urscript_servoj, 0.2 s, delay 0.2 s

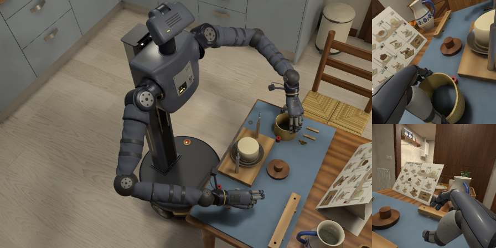R joints 42 60 -65 96 146 -7 -47, 585 -193 892, 24 67 -70, 88 16 45, 54, tips 15 12 124, 23 81 125, 6 81 125, -10 40 66, -21 39 59. L joints 40 56 -49 99 77 -54 -9, 530 240 854, -8 -10 -99, -76 65 -1, 96, tips 15 16 122, 21 -109 123, 4 -108 124, -13 -103 121, -27 -99 105. Torso joints 693. Base. Camera 842 -858 2295, -40 46 -79, 81 57 -8
servoj([0.7302, 1.0473, -1.1391, 1.6703, 2.5454, -0.1231, -0.8269]) # right
rq_move(112) # right
set_thumb([0.015, 0.012, 0.124]) # right
set_index([0.023, 0.081, 0.125]) # right
set_middle([0.006, 0.081, 0.125]) # right
set_ring([-0.010, 0.040, 0.066]) # right
set_little([-0.021, 0.039, 0.059]) # right
servoj([0.6938, 0.9848, -0.8527, 1.7297, 1.3466, -0.9485, -0.1579]) # left
rq_move(0) # left
set_thumb([0.015, 0.016, 0.122]) # left
set_index([0.021, -0.109, 0.123]) # left
set_middle([0.004, -0.108, 0.124]) # left
set_ring([-0.013, -0.103, 0.121]) # left
set_little([-0.027, -0.099, 0.105]) # left
set_torso([0.693])
set_base([0.000, 0.000, 0.0000])

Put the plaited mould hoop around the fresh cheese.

servoj([0.7277, 1.0487, -1.1361, 1.6716, 2.5461, -0.1239, -0.8278]) # right
set_ring([-0.010, 0.041, 0.067]) # right
servoj([0.7346, 0.9844, -0.8444, 1.7752, 1.3354, -1.0016, -0.0968]) # left
rq_move(5) # left
set_thumb([0.015, -0.015, 0.127]) # left
set_index([0.020, -0.093, 0.128]) # left
set_middle([0.004, -0.101, 0.125]) # left
set_ring([-0.012, -0.100, 0.122]) # left
set_little([-0.028, -0.102, 0.103]) # left
set_base([0.000, 0.000, -0.0001])
